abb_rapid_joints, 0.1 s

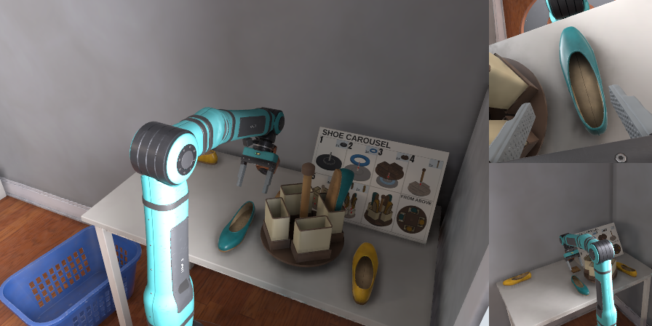R joints 18 0 110 -3 107 1, 482 -143 142, -59 14 -79, 30 95 -5, 84. Camera -599 -334 925, 83 17 -53, 20 -98 0
MoveAbsJ [17.6,0.4,110.4,-2.5,106.6,0.9], vmax, fine, tool0;
g_MoveTo 84.3;

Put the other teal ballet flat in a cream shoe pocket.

MoveAbsJ [15.7,2.7,113.7,-1.5,104.1,-1.7], vmax, fine, tool0;
